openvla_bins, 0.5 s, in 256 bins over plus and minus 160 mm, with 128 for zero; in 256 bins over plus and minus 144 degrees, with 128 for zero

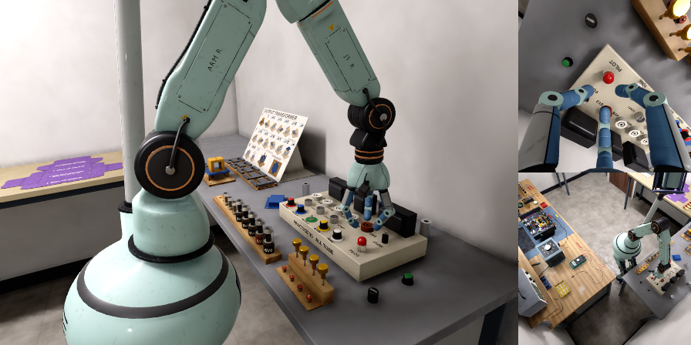R 253 113 732, 8 94 34, -60 -22 77, 37, tips 0 -27 146, 23 13 147, -23 13 146. Base. Camera 493, -5 -94 -33

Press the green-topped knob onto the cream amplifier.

186 180 98 128 135 132 67 128 128 128 128 128 128 128 128 128 128 128 128
